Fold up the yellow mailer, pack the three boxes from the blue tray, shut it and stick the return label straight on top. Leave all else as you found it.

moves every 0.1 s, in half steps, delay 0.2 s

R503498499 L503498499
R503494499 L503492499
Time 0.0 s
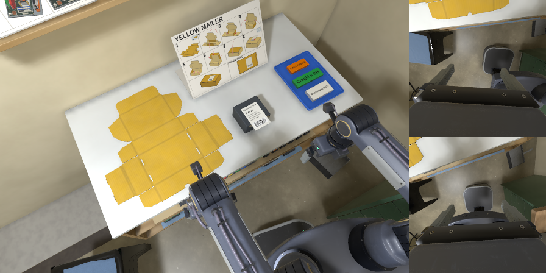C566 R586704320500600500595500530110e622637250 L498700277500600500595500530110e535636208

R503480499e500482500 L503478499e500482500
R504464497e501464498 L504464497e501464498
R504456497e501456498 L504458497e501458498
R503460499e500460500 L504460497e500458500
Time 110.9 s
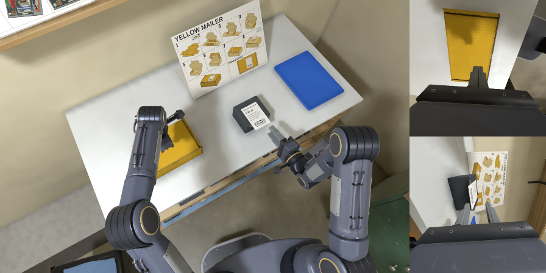C566 R558747362452514586493401512036e589658310 L456729340498600503550504414000e458649262

R477504537
R479502534
R487500520
hold
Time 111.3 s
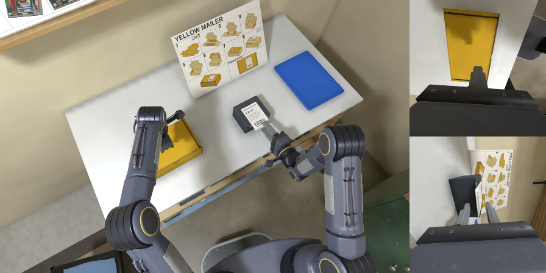C566 R553751371451514586493401512036e585665314 L456729339498600503550504414000e458649262

hold
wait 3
R503498499
R504498497
R504498497
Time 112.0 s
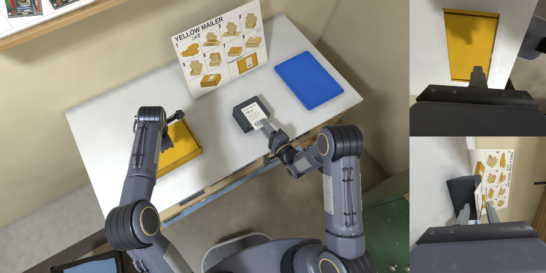C566 R552751372451514586493401512036e584665314 L456729340498600503550504414000e458649262

hold
hold
hold
R501498498500500500464
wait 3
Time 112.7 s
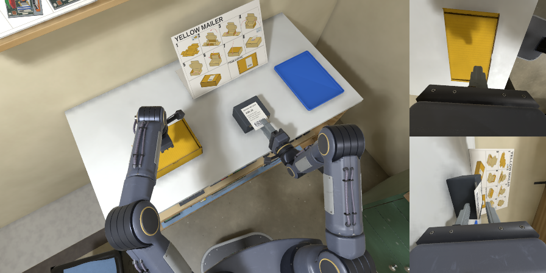C566 R552751372452514586493401512036e584665314 L456729340498600503550504414000e458649262

hold
hold
hold
hold
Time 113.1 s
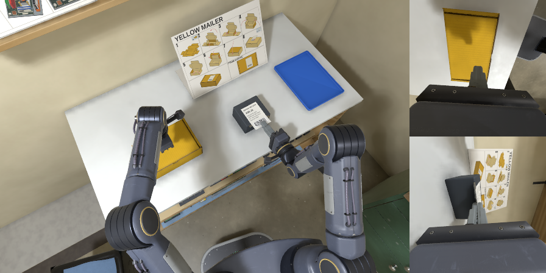C566 R552750372451513586493401512000e585665314 L456729339498600503550504414000e458649262

R505494487 L494498506
R517476466 L487500520
R528444449 L482500529
R526414453 L480498532
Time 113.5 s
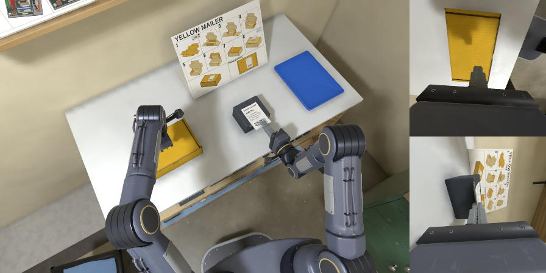C566 R553750371452514586493401512000e585664313 L455729341498600503550504414000e458650262

R494416465502498501500 L484500525
R440446480503498502500 L491500511
R398474494503500502500
R379488499503500502500
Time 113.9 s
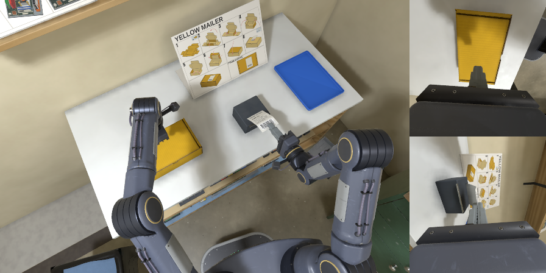C566 R554734362451513586493401512000e589650303 L451729347498600503550503414000e458655268

R375492499505498503500
R378494496505498503500
R378494496505500503500
R377494498505500503500
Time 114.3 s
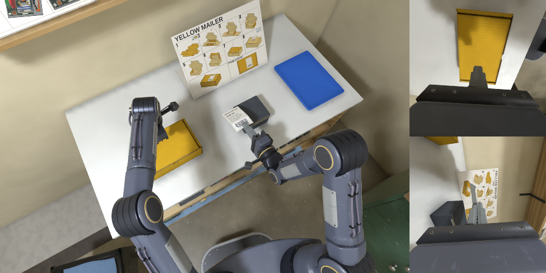C566 R527732362450510586495400508000e575650302 L451729347498600503550504414000e458656268

R378496494
R383498481503500502500e434526486
R393502459e436526483
R401508436
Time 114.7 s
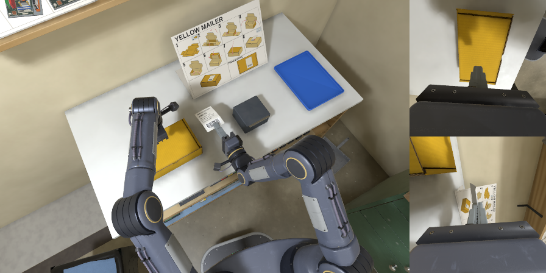C566 R500731361450506586497400505000e558654299 L451729347498600503550504414000e458656268

R408514426
R411520430500498500500
R416526444
R422534459e445550483
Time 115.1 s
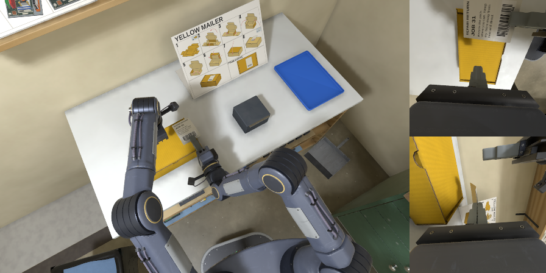C566 R478734348450505586497400505000e544660293 L451729347498600503550504414000e458656268

R439530473
R475512488
hold
hold
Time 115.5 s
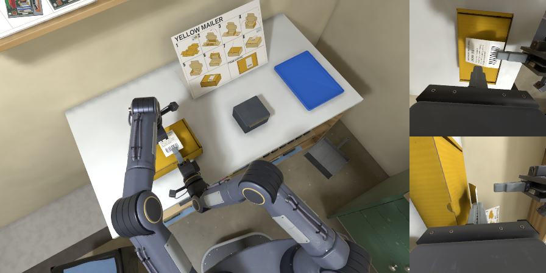C566 R462740340449505586497400504000e532669289 L451729347498600503550504414000e458656268

hold
hold
hold
L504496497
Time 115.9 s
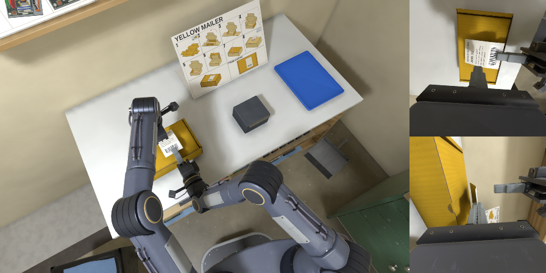C566 R463740340449505586497400504000e531669289 L451729347498600503550504414000e458656268

R503498499
hold
hold
R503512499 L505530519
R503526499 L508562539
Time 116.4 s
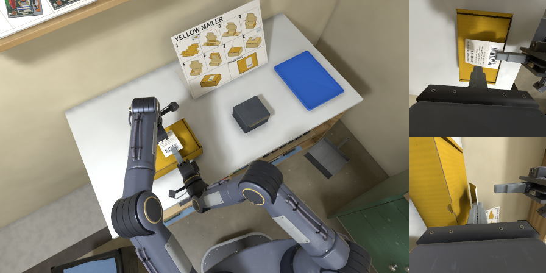C566 R463740340449505586497400505000e531669289 L451729347498600503550504414000e458656268

R502532501 L508578548
R503526499 L506570542500498500500
R504514497 L506550522
L504532505
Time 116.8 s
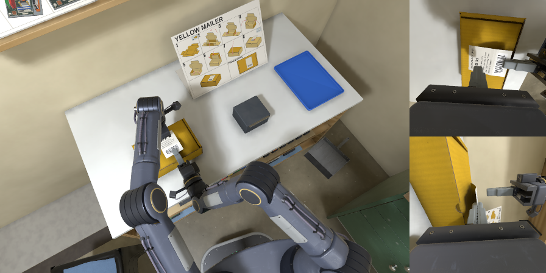C566 R463745341449506586497400505000e530673289 L452740354499600503550503414000e460665276

L501524498
L501524498
L503516499
hold
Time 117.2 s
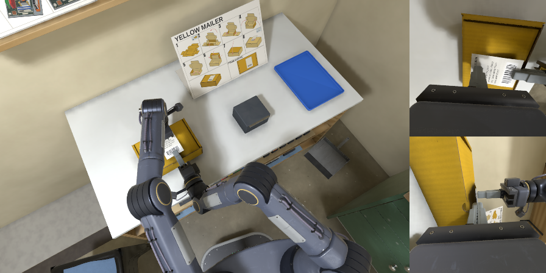C566 R463747340449505586497400504000e529674289 L452749357499600503551503414000e460672280

hold
R501496498500500500512
R501494498
R501492498
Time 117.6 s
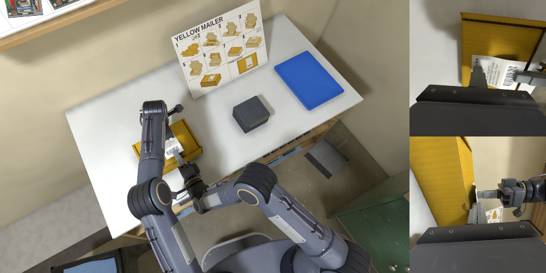C566 R463747340449505586497400505000e529674289 L452751358498600503551503414000e460672280

R505492496
R511494483
R518496471
R522496464
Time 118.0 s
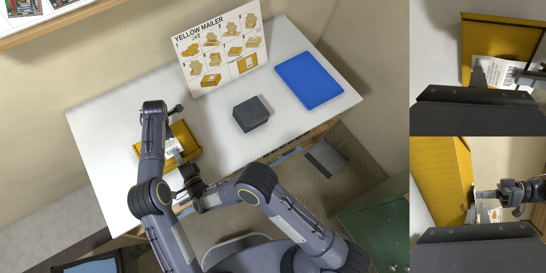C566 R463746340449506586497400505012e529673289 L452751358498600503551503414000e460672280

R526496469 L504500497
R542492498498494499500e527480517 L506490494
R561486530497486498500 L510480485
R576484545495482497500 L524482465
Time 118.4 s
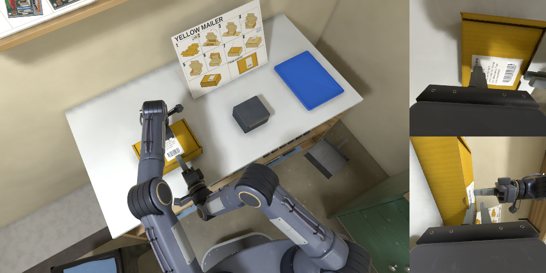C566 R467746334449505586497400505012e529671287 L452751358498600503551503414000e460672280

R576484545496480495500 L532496447
R572484543496482495500 L522512460
R573484545496482495500 L508520486
R571486544496482495500e582474534 L503516499
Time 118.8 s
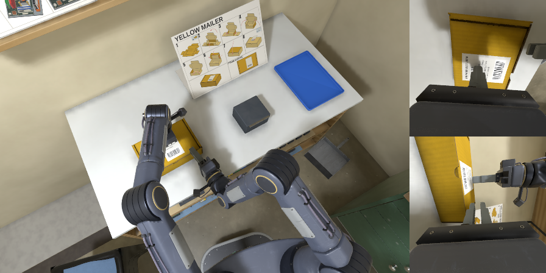C566 R481743342439510579494400507012e542663295 L456749351498600503551503414000e459664275

R574486544495482497500e586474530 L503502499
R572484543495482497500 L505492496
R567486540496482495500 L510480487
R545488523497488496500 L522482464
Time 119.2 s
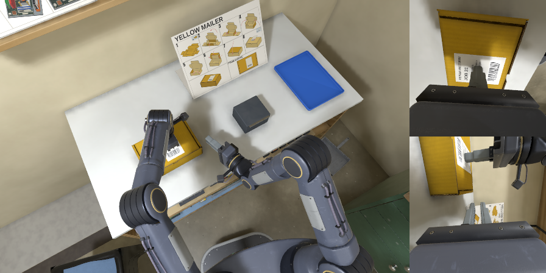C566 R497739352429514569490401510012e560656301 L457751349498600503551503414000e459663274

R516494504 L531496449
L520512461
R498500499 L506520485
L501516498
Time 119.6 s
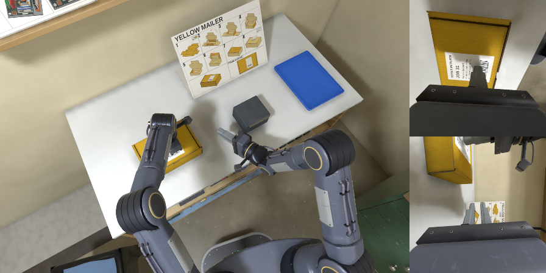C566 R507738357424518563486402511012e570653303 L461749343498600503551503414000e459657270

hold
hold
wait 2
R498498499
hold
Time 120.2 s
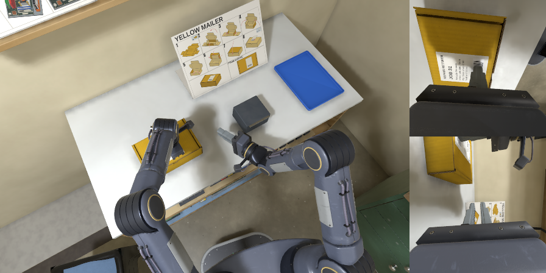C566 R507738357424517563486402511012e570653303 L462751341498600503551503414000e459657269

hold
hold
R501498498500500500540 L501474498500502500540
R501498498500500500540 L496446495500500500540
R500498496500500500540 L469434478502492501540
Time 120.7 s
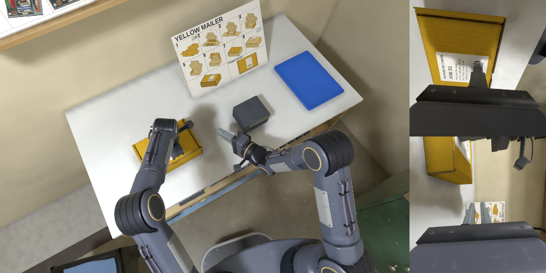C566 R506738358424517563486402511012e570653303 L462751341498600503551503414000e459657270

R500498496500500500540 L437444456504486500540
R499498497500500500539 L422448447504484500540
L422450447503484502538
L423450448502482501500
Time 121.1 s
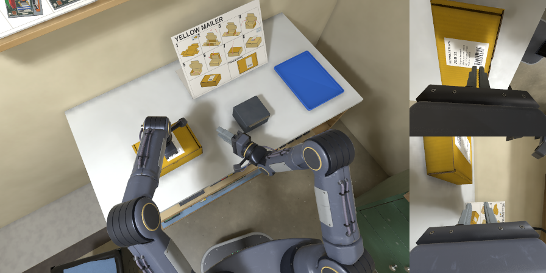C566 R506738358424518563486402511035e570653303 L455740337498600504555505417012e456650262

L422448447502482501500
L423450448503484502500
L429454451504484500500
L456470469
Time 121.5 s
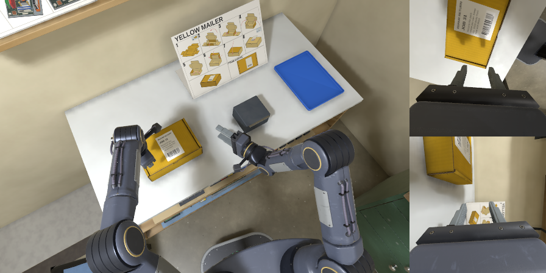C566 R506738358424518563486402511052e570653303 L437729325497600506566507425050e452643249

L487488490
L502498501499500502500
L503500499
hold
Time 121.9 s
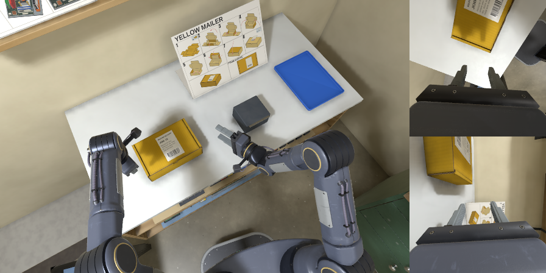C566 R506738357424518563486402511059e570653303 L427722319496600508571508430050e450640242

hold
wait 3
R504498497
hold
hold
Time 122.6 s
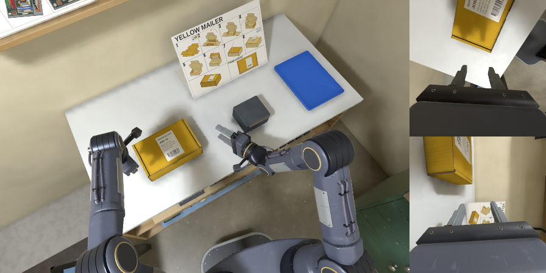C566 R506738357424518563486402511059e570653303 L427723319495600508571509430050e450640242

R503500499
hold
hold
hold
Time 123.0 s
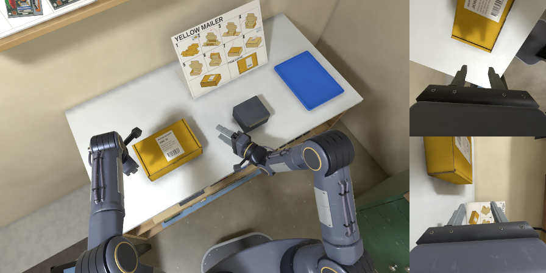C566 R506738357424518563486402511059e570653303 L427723319496600508571509430050e450640242

hold
hold
hold
hold
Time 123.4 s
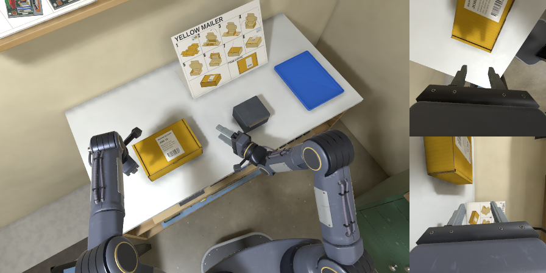C566 R506738357424518563486402511059e570653303 L427723319496600508571509430050e450640242

done
